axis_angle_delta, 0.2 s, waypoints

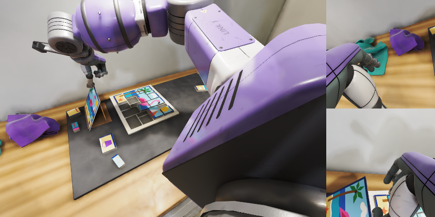R 613 -362 138, 8 1 -100, 46 -89 3, 30, tips 16 16 107, 16 78 108, 6 43 74, -10 40 66. L 484 -31 206, 0 0 -100, -100 0 0, 96, tips 15 12 123, 21 -106 124, 4 -106 125, -13 -107 122. Base. Head -61 40. Camera 158 -74 405, 38 -67 -64, -87 -49 0

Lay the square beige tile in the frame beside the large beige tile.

right position: 3.4 3.8 -1.6; rotation: -0.04 0.08 1.00 17.5; gripper: 3.0; thumb: 0.0 0.0 0.0; index: -0.1 0.0 0.0; middle: 0.0 0.0 -0.1; ring: 0.0 0.0 -0.1
left position: 0.0 0.0 0.0; rotation: -0.74 0.32 -0.59 0.1
